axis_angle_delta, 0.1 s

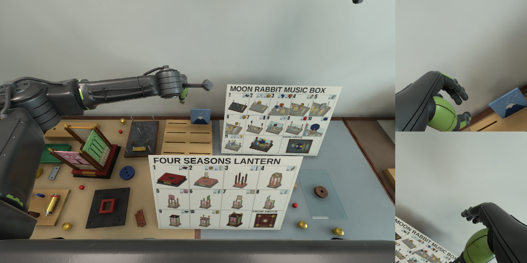R 530 -291 571, -1 0 -100, 100 0 -1, 96, tips 15 -12 123, 21 106 124, 4 106 125, -13 107 122, -28 104 102. L 582 57 216, 16 -1 -99, -99 0 -16, 20, tips 15 -29 124, 24 -64 125, 7 -64 125, -10 -40 66, -22 -39 59. Base. Head 0 55. Camera 97 -1 682, 57 0 -82, 0 -100 0

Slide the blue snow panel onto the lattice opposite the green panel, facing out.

right position: 0.0 0.0 0.0; thumb: 0.0 0.0 0.0; index: 0.0 0.0 0.0; middle: 0.0 0.0 0.0; ring: 0.0 0.0 0.0
left position: 1.3 -4.1 -2.2; rotation: 0.08 -0.93 -0.35 1.3; gripper: 2.0; thumb: 0.0 0.0 0.0; index: 0.0 0.0 0.0; middle: 0.0 0.0 0.0; ring: 0.0 0.0 0.0; little: 0.1 0.0 0.0
base: 0.0 0.0 0.0
head: -0.2 -0.1
